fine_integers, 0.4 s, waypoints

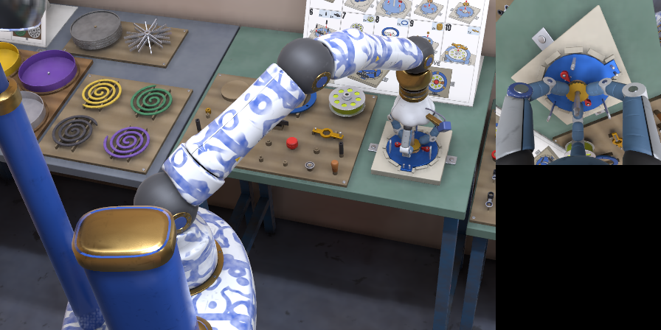R 427 -461 22, 0 -1 -100, -18 98 -1, 28, tips 0 -24 133, 19 10 134, -19 10 133. Base. Camera -878 -301 1317, 69 11 -71, 5 -99 -10
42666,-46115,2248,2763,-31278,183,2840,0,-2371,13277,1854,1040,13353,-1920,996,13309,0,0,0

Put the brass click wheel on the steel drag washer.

42698,-46157,1836,2905,-31372,215,1387,0,-1971,13077,1391,837,13129,-1463,674,13011,10,-6,0
